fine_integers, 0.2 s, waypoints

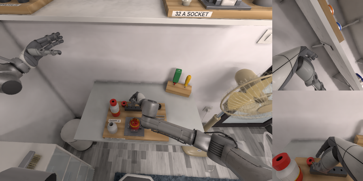R 597 103 128, 7 63 -78, 99 -12 0, 9, tips 16 33 134, 16 69 136, 7 47 80, -11 43 71. L 583 396 541, 43 -90 10, -90 -43 -3, 104, tips 9 10 133, 25 -112 135, 7 -113 135, -11 -113 131. Camera 131 11 818, 64 7 -77, 11 -99 0
59680,10281,12792,-19456,-17263,-6908,939,1561,3258,13402,1622,6905,13578,702,4729,8001,-1105,4310,7125,58336,39610,54084,14303,-9345,16138,10370,877,987,13310,2490,-11247,13484,650,-11253,13532,-1136,-11325,13128

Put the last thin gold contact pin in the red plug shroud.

59739,10387,12722,-19476,-17245,-6936,989,1591,3247,13406,1601,6942,13569,693,4698,7976,-1107,4310,7134,58362,39616,54069,14305,-9359,16140,10370,877,987,13311,2492,-11248,13484,650,-11251,13532,-1137,-11324,13128
